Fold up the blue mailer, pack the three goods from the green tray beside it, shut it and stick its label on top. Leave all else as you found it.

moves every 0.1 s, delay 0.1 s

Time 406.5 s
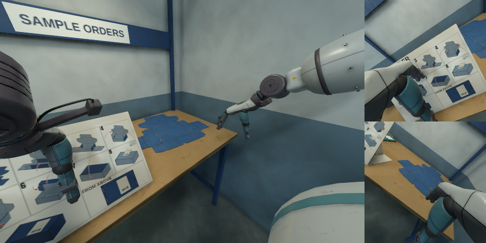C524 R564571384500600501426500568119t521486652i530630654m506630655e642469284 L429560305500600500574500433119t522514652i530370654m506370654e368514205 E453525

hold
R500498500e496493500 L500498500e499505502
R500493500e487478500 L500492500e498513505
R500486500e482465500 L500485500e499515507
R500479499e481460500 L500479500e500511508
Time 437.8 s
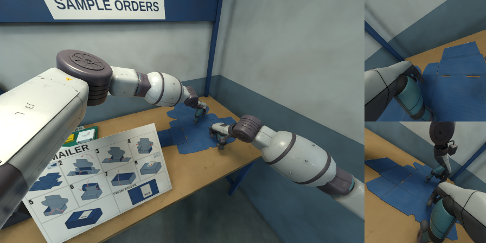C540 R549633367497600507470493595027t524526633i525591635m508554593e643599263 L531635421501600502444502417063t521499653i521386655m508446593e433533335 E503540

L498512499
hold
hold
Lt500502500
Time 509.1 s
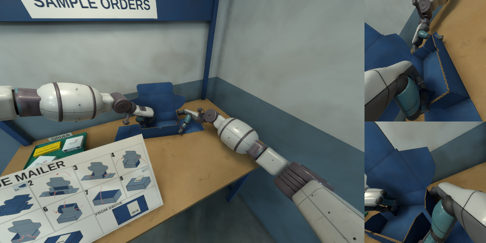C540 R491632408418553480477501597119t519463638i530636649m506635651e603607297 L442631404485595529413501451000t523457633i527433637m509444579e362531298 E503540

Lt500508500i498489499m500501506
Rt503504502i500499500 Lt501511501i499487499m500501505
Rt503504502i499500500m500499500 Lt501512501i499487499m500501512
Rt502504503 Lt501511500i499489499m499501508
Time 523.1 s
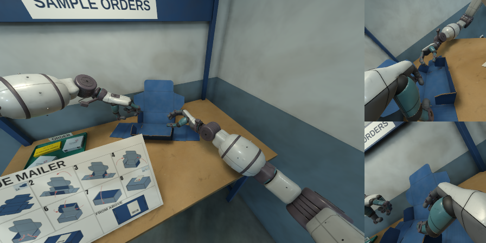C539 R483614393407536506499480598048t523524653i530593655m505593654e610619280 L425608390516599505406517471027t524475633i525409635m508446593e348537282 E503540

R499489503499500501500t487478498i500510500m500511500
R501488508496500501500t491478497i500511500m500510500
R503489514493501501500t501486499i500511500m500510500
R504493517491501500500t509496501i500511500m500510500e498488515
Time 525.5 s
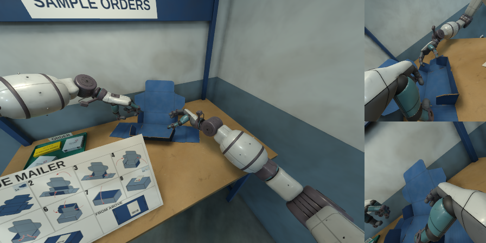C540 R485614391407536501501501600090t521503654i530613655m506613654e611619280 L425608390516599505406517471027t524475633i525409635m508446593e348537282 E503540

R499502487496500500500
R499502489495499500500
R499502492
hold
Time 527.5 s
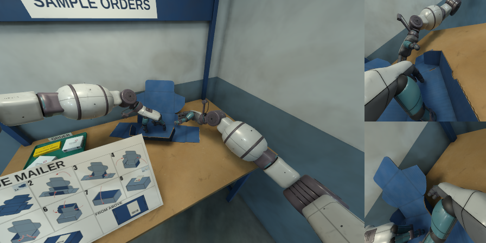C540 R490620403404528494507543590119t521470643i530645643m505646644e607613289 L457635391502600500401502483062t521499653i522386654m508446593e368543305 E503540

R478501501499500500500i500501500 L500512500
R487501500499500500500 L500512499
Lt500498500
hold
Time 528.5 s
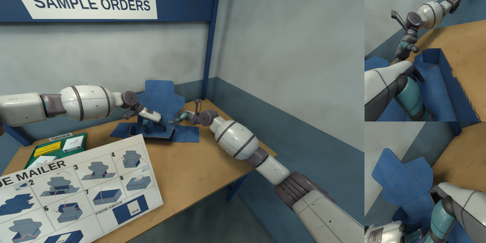C539 R483621403404528494507544590119t521470642i530646643m505647644e603613292 L457635391500600501401500483064t521500653i521385654m508446593e368543306 E503540

Ri500498501 Lt500494501
hold
Lt500495500
R499501499 Lt500493501i500505501m500500499
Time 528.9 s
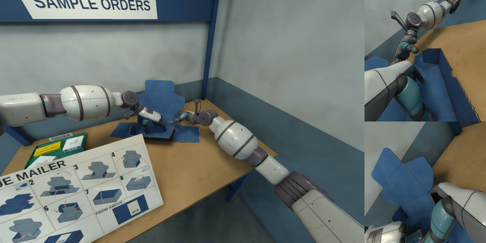C539 R483621404404528494507544590119t521470642i530645643m505647644e602613293 L457635391500600501401500483064t521500653i521385655m508446593e368543306 E503540

R498501496 Lt501487501i501510501m500500496
R498500493501500500500 Lt501483501i501514501
R498499492503500500500 Lt501482501i501515501m500500496
R498499492504500500500 Li501515501m500500496
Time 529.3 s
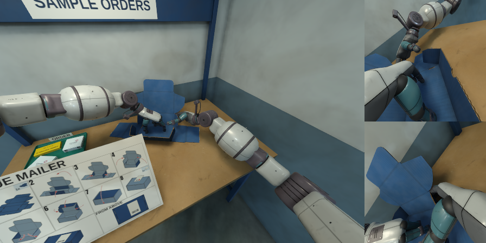C539 R483620401404528495507542590119t521470642i530645643m505647644e604614291 L457635392501600501401501483059t521497653i521390656m508446589e368543306 E503540

R498499492504500500500i500499500 Lt500486501i501510500m500500496
R499499492504500500500 Lt500491501i500505500m500500496
R499499493505500500500 Lt500495500i500501499m501500496
R499498494505500500500 Lt500497500i500498500m501500496
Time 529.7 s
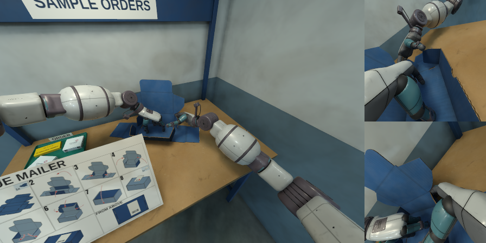C539 R482619397404529497508536593119t521470643i530646643m505647644e605616288 L457635392501600501401501483055t521495654i521394655m508446584e368543306 E503540

R498498493505500499500i501499501 Lt500498500i500497500m500499497
R498498493504500499500 Lt500499500i500496500m500499501
R499499493504500500500 Lt501500500i500495499m500500503
R499498495504499500500 Lt500501500m500500505
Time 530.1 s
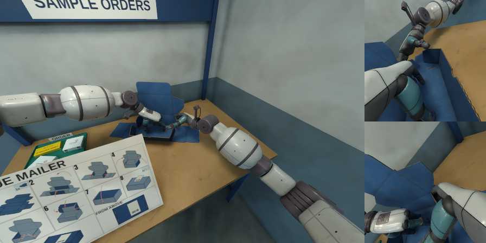C539 R482619394404529499508530595119t521470643i530646643m505648643e607618285 L457635391501600501401501483056t521496653i521393655m509445583e368543306 E503540

R499499497m501497501 Li500495500m500501505
Li500496500m500500504
Rm501496502 L498512499m500500503
R499499501 Lt500501500m500500502
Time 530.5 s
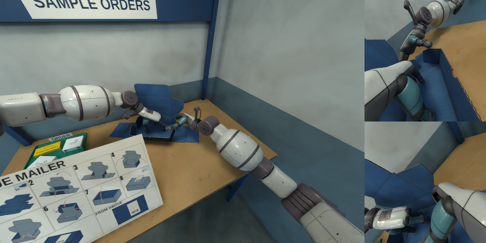C539 R482618393404529499508529595119t521470642i529646643m506649643e607618284 L457635391500600501401500483059t522497653i521389655m509446588e368543306 E503540

Rm500495502 Lm500500502
R499500499502498500500t500496497i502503498m500499498
R499502494504494500500i503504497m500500497e510492502 Lm500500502
R499504492506493499500i503504497 Le500504500
R500506494509495499500t500498499
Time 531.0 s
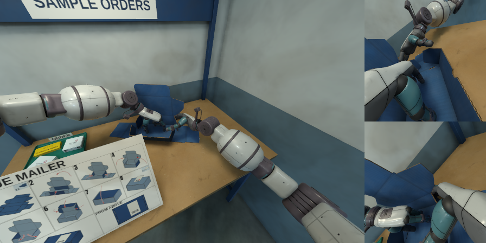C539 R482619391404529495503526596119t521467640i530650640m506652640e610616284 L457635392500600501401500483059t522497653i521389655m509446590e369542306 E503540

R500505498508497499500
R499503499505499499500
Rm500495501
Rm500495502
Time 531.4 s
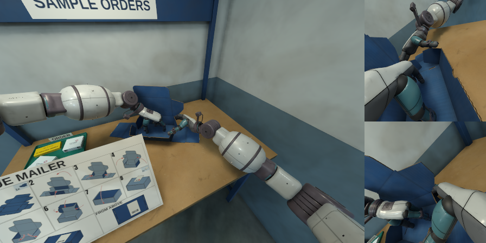C539 R482621390405530495501518598119t521465640i530651639m506652640e611617283 L457635392500600501401500483059t522497653i521389655m509446591e369542306 E503540

hold
R499500502t500504502i500499500m500499500
R499500503t500508505m499500500
R499500503500501499500t500511506m500500499
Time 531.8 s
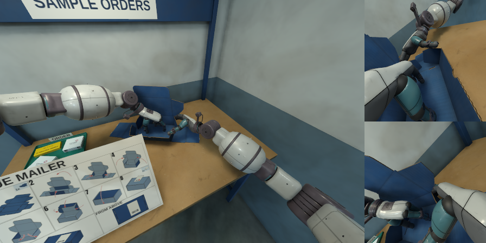C539 R482621390405530495501518598119t521468641i529651639m506652639e610617283 L457635392500600501401500483059t522497653i521389655m509446591e369542306 E503540

Rt500506504i501500500m500499500
R499500502501501499500t500501500i501493504m500495502
R500500503501502499500t500508503i500485506m500490503
R500501503t501520507i500482507m500489503
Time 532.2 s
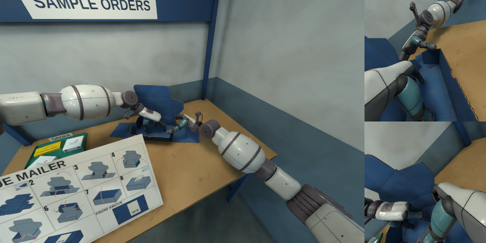C539 R483620391405530497503519598119t522475645i529645641m506649640e610618282 L457635392500600501401500483059t522497653i521389655m509446591e369542306 E503540

R500501502501501500500
R500501503501501500500t500517505i501488505m500493503
R500501503501502499500t499511502m500494503
R501501503501502499500t499510501i501488505m500493504
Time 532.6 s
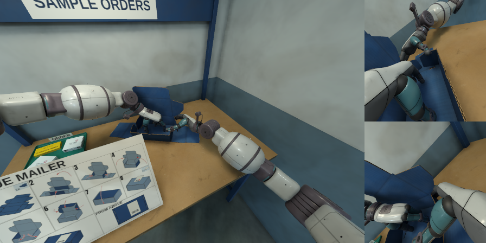C539 R483620392405530499505518598119t523496652i529637645m506642643e609619282 L457635391500600501401500484059t522497653i522389655m509446591e369542306 E503540

R500501503t499508500i501488505m500493504
R500501504501501500500t499508500i500487505m500492504
R500502503501501500500t499507500i500487505m500492504
R500502503501501500500t499507501i500487505m500493504
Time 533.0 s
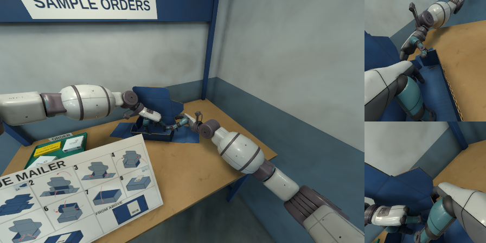C539 R484620394405530501507517598107t523506652i529630649m505635647e608619282 L457635391500600501401500484059t522497653i522389655m509446591e369542306 E503540

R501502504i501488504m500493503
R501502504501500500500t499507501i501486505m500490504
R500503504t500520501i501471505m501476505
R500503503501500500500t499514501i500476504m500479504
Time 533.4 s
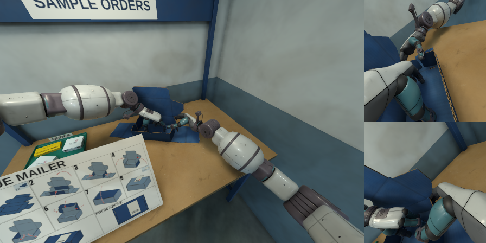C539 R485621396405530502507516598088t523515654i529621654m506626652e608619282 L457635391500600501401500484060t522497653i522389655m509446591e369542306 E503540

R498503502502500500500t499506500i500480501m500481502
R497502502t499494499i500491499m500491500
R496502502501499500500t499485499i501496499m500491500 L497512500500500499500
R497502501501499500500t499484499i501502499m500496500
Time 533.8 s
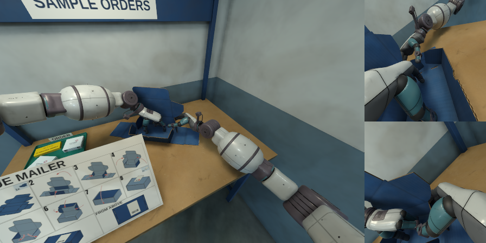C539 R485621397405530503508514599072t522517654i529608655m505611654e608619283 L457635391500600500401500484062t523499653i522387655m509446591e369542306 E503540

Rt500484499i501507499m501501500
Rt500487500i501511500m501506501
R499502502500500500500t500488500i500512500m501510500 L499502501500500500500
R500502502t500492500i500507500m500508500
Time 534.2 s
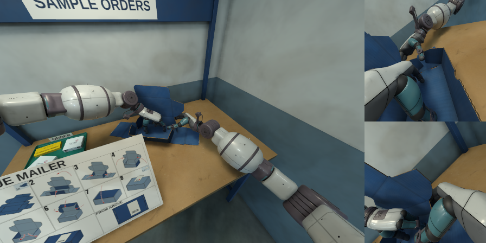C539 R485621397405530503508513599100t521499653i530619654m506619655e608619283 L457635391500600500401500484062t523498653i522387655m509446591e369542306 E503540

Rm500506500 L500502502
Ri500500501m500501500
hold
hold
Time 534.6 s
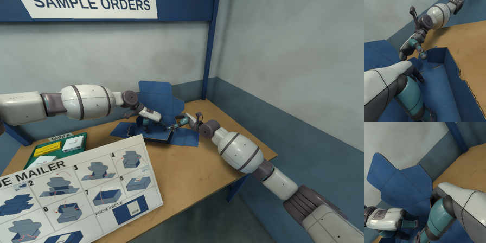C539 R485621397405530503507513599108t521495653i530623655m506623655e608619282 L457635391500600500401500484061t522498653i522387655m509446591e369542306 E503540

R499501500501500499500 L498507499500500499500
R498502500i500498500m500499500 L498512498500500498500
L497513498
R498502500501500500500
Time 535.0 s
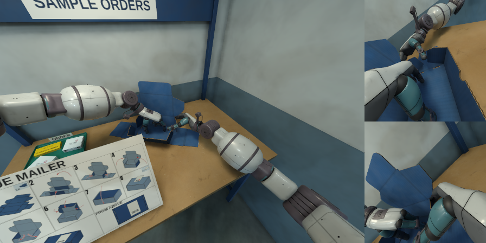C539 R484622397405531503508512599106t521495653i530621655m506622655e608619283 L457636392500600501401500483062t521499653i521387655m509446591e369543306 E503540

R499502501
hold
Rt500502500m500499500
R500503501501498499500t500506500i501500500m500495500 L497511499500500495500
R501504501501495499500t500509500i500501500m500492500 L496510499501500492500
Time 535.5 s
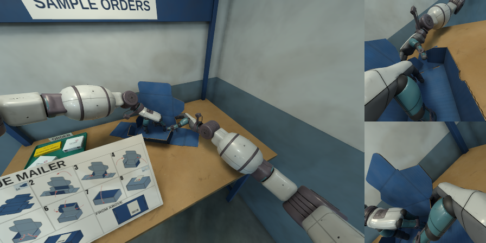C539 R484622397405530504507511599105t521496653i530621655m506621655e608619282 L457635392500600500401500483062t522498653i521387655m509446591e368543306 E503540

R503504504501491499500t500505500m500495500e510483511 L495509499501500491500t500500501i500499500m500500502
R506503507501488500500t500505500m499500500e505485512 L495509499501500491500
R508504509501486500500t500504501i500496501m500499500e497490512 L496510499501501490500t500501500
R508504509501484500500t500515501i500489502m500495500e489496512 L496510499501501489500
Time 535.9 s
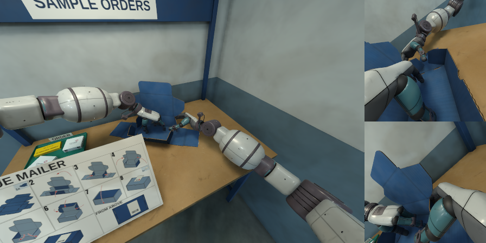C539 R486623397405531491494510599096t522503653i530622655m506617655e610614287 L457634392507600502402507483061t522497654i521386655m509446593e366546303 E503540

R507503510502483500500t501526499i500480502m500490499e482500513 L496510499501500489500
R506503510502483501500t501530497i499477501m500489499e478500515 L496510499501500489500
R506502509502483501500t501520498m500493500e476497518 L497510499502500488500
R506502508501483500500t499480500i500499498m500502501 L497510499502501488500
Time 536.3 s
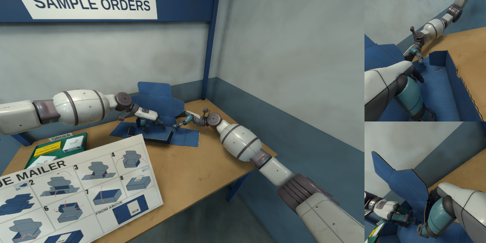C539 R490624400410531470471507595064t523525653i529611656m506607654e602613293 L456633391516599503403516484061t522498653i521386655m509446593e363550300 E503540

R505503508501483500500t498475500 L497511499t499501500
R505504509502483501500t498474498m500504500 L499512500500500493500
R505504509502482501500t500491499i501499499 Lt499502500
R505504509501483500500t500502500
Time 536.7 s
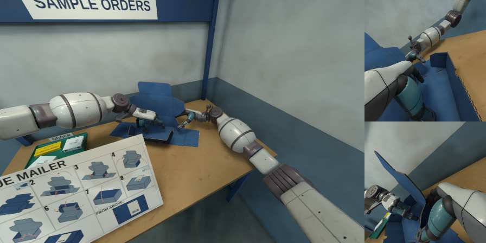C539 R493624402419531451449504586090t521500653i530612654m506610655e590608303 L456632391522598504404522483061t522497653i521386655m509446593e362552299 E503540

R503502507501488500500i501497500 L500513499t499502501
R501502504500494500500t500504500
Lt499503500
Ri500497501
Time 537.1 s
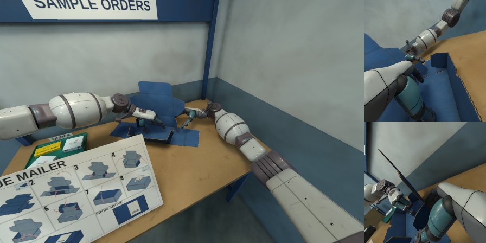C539 R494625403426530440438503578086t521505653i530611654m506610654e583604309 L456632391522598504404522483061t522497654i521386655m509446593e362552299 E503540

Rt500502500i500495501m500499500
R499502503500499499500t500505500i500496501m500496500
R497502504500498499500t500506500i500498500m500495500
R497501504500498500500t500506500m500495500
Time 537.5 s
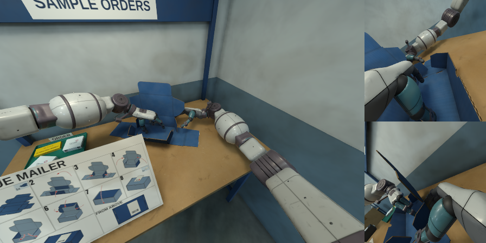C539 R494625403427531439437504578080t521508653i530610655m506608654e582603310 L456632391522597504404522483062t521498653i521386655m509446593e362552299 E503540

R497501504500498500500t500506500m500495500
R497502505500498500500t500505500m500495500 Lt499503500
R496502505500497500500t500504500m500495500
R497502504t500504500m500495500
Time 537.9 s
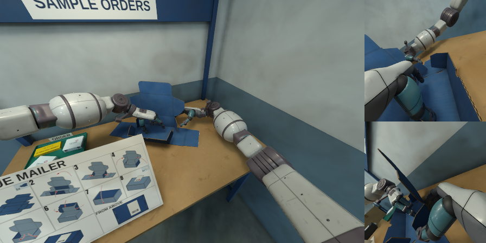C539 R493625405428531437435504576071t521515653i530610654m506602654e578600312 L456632391522597504404522483062t521498653i521386655m509446593e362552299 E503540

R497501504t500504500m500495500
R497502503500502500500m500495500
R496502503500505500500t500503500m500495500
R497503502500507499500t500503500m500495500
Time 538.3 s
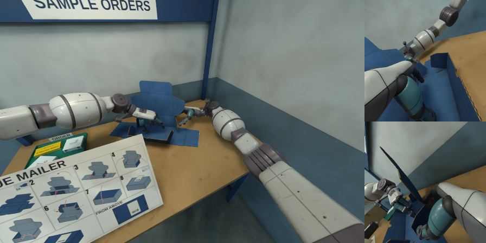C539 R492625405428531438436504576064t522519653i530610654m506596654e578601312 L456632391522597504404522483062t521498653i521386655m509446593e362552299 E503540

R496502501500507500500t500503500m500501500
R496502500499509500500t500503500m500502500
R494502499499512500500t500503500e524516481
R495502499499514499500 Lt499504499
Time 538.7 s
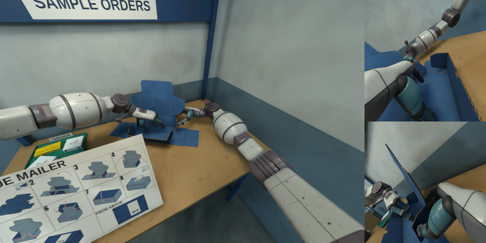C539 R491625406422531446445504583060t522522653i530610654m506595654e585606306 L456632391522597504404522483062t521498653i521386655m509446593e362552299 E503540

R495502499499515500500t500502500
R494503499498516500500t500502500 Lt500504499
R493503498498517500500t500502500
R493502498499518500500
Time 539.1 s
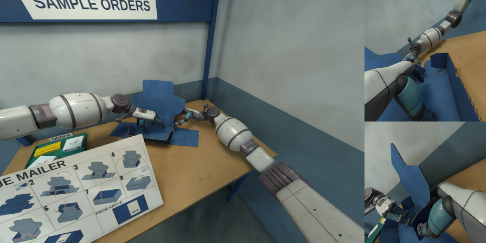C539 R488625406412532464464506593058t522524653i530610654m506596654e595612298 L456632391522597504404522483062t521499653i521386655m509446593e362552299 E503540

R493503498499519500500t500502500
R493502498498518500500 Lt500503500
R493502499498516500500
R494502500499514500500t499502500 Lt500503501
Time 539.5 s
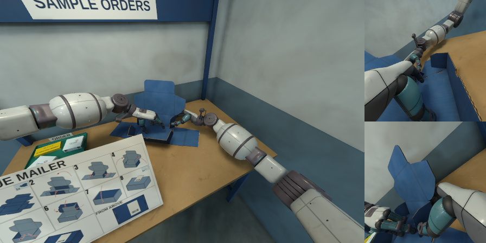C539 R485625405406531486488508599056t522526653i530610654m506596654e604612292 L456632391522597504404522483062t521499653i521386655m509446593e362552299 E503540

R494502500499513500500
R494502500499511500500e505501496
R496502500499508500500t500502500e498508494
R497502501499507500500e493515491
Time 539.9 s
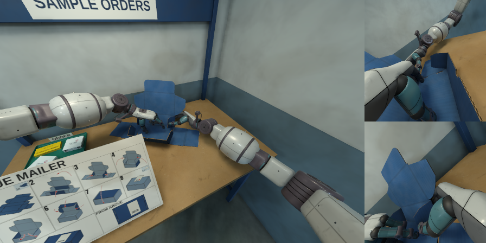C539 R483625405405531502505509599055t521528653i530610654m506596654e607612291 L456632391522597504404522483062t521498654i521386655m509446593e362552299 E503540

R497502502499507500500
R497502503499506500500t501502500i500494501m500498500
R498502503499505500500 Lt500504499
Rt501503499
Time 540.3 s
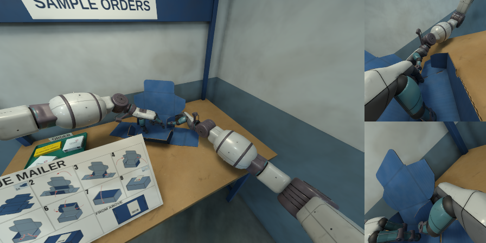C539 R483625406405531510513510599051t521529653i530607655m506595654e603619287 L456632391522597504404522483062t521498654i521386655m509446593e362552299 E503540

R499503502500502500500t500503500i500498500m500498500
Rt500503500
Ri500499500
Rt500503500i500498500m500498500
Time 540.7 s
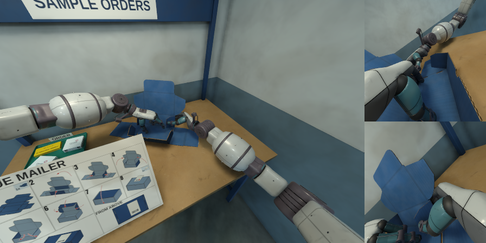C539 R483625406406531512516510598046t522532653i530604655m506593654e602620286 L456632391522597504404522483062t521498653i521386655m509446593e362552299 E503540

hold
Ri500497499m500497499
Rt499503499
Rt499504499i500497500m500497500
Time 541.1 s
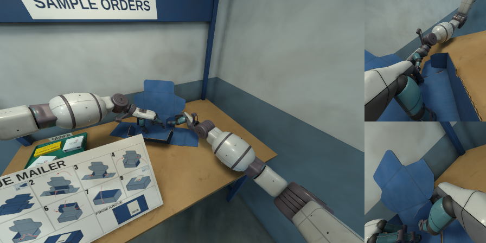C539 R483625406406531512516510598042t522534653i530601654m506591654e602620286 L456632391522597504404522483062t521498653i521386655m509446593e362552299 E503540

Rt499505499i500497500m500497500
Rt500504499i500496500m500496500
Rt501505499i500496500m500495499
Rt501505499i500495500m500495499
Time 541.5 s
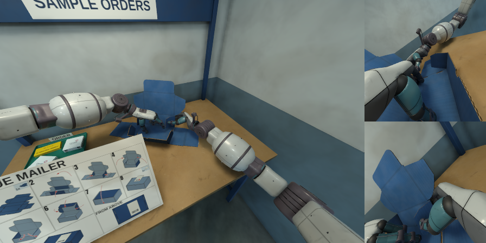C539 R483625406406531512516510598036t521538652i530598654m506589654e602620286 L456632391522597504404522483062t521498653i521386655m509446593e362552299 E503540

Rt500505499i500495500m500495499
Rt500505499i500495500m500494499
Rt500505499i500495499
Rt500506499i500495499m500494498
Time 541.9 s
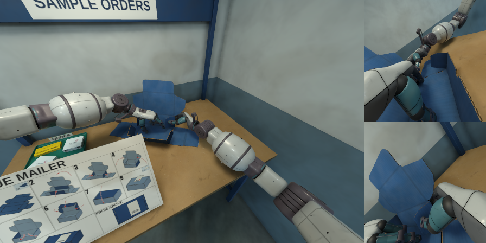C539 R483625406406531512516510598027t521543651i530594654m506586654e602620286 L456632391522597504404522483062t521498653i521386655m509446593e362552299 E503540

Rt500506499i500495499m500493498
Rt500506499i500495500
Rt500506499i500494500m500493499 Lt499504500
Rt501506498i500494499m500492498
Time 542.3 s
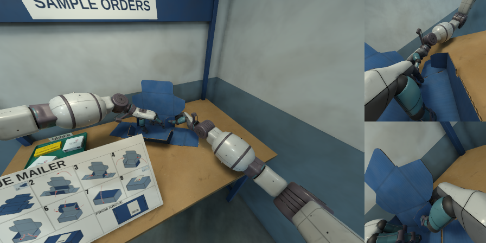C539 R483625406406531512516510598018t521548650i530589654m506583653e602620286 L456632391522597504404522483062t521498653i521386655m509446593e362552299 E503540

Rt501507498i500493499m500491498
R500503501t501507498i500494499m500491498
Rt500506499i500495499
Rt500507499i500495499m501491498
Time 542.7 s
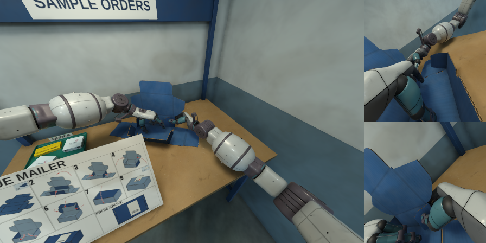C539 R483625406406531512516510598007t522553649i530583653m506579653e602620286 L456632391522597504404522483062t521498653i521386655m509446593e362552299 E503540

Rt500507498i500494499m501491497
Rt500508498i500493499m501490497
Rt500509497i500493498m500489496
Rt500510496m500489496
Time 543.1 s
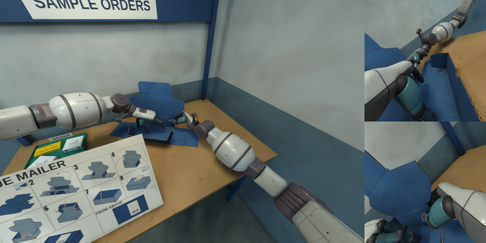C539 R483625406406531512516510598002t522556650i530579653m506577654e602620286 L456632391522597504404522483062t521498653i521386655m509446593e362552299 E503540

Rt500512496i499492498m500488496
Rt500512495
Rt500510496i500493498
Rt500507497i500495499m500491497
Rt499504498i500497499m500492497
Rt499502499i500499499m500493497
Rt499500500i500501500
Rt499500500m501492496
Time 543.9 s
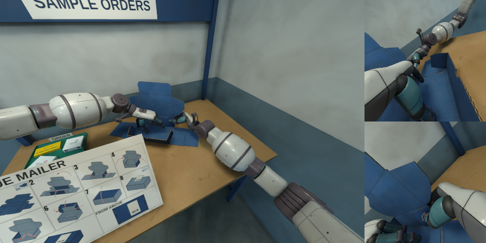C539 R483625406406531512516510598003t521555650i530579653m506576654e602620286 L456632391522597504404522483062t521498653i521386655m509446593e362552299 E503540

Rt499501500
Ri500498500m500492497
hold
hold
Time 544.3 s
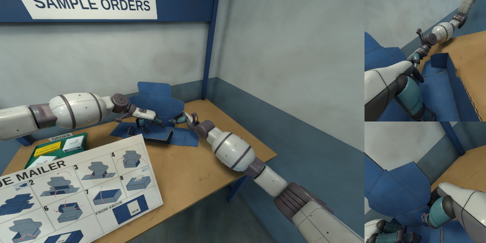C539 R483625406406531512516510598004t521554651i530579653m506576654e602620286 L456632391522597504404522483062t521498653i521386655m509446593e362552299 E503540

L499512499t500504499
Rt501509497i500494498m501490496 L499502498t500498500i500503500e496504495
Rt502520492i500487496m501486494 L499491497t500494500i500507500e494498494
Rt502520491 L499479497t501490500i500510499e492495492
